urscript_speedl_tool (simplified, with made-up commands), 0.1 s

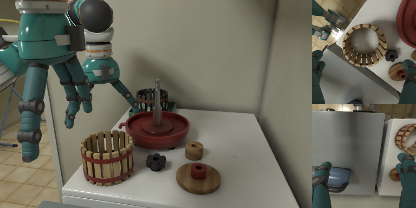R -137 143 316, 0 100 0, 11 0 99, 126, tips 0 -75 146, 12 74 147, -12 74 147. L -128 233 548, 1 100 -1, 88 0 47, 126, tips 0 85 139, 12 -84 140, -12 -84 140. Base. Camera 394, 0 34 94, 100 0 0

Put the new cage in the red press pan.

right: speedl(in_tool([0.000, 0.000, 0.000, 0.00, 0.00, 0.00]), a=5)
right: rq_move(0)
right: set_thumb([0.000, 0.000, 0.000])
right: set_index([0.000, 0.000, 0.000])
right: set_middle([0.000, 0.000, 0.000])
left: speedl(in_tool([0.005, 0.002, 0.062, 0.00, 0.00, 0.00]), a=5)
left: rq_move(0)
left: set_thumb([0.000, 0.000, 0.000])
left: set_index([0.000, 0.000, 0.000])
left: set_middle([0.000, 0.000, 0.000])
set_base([0.000, 0.000, 0.00])
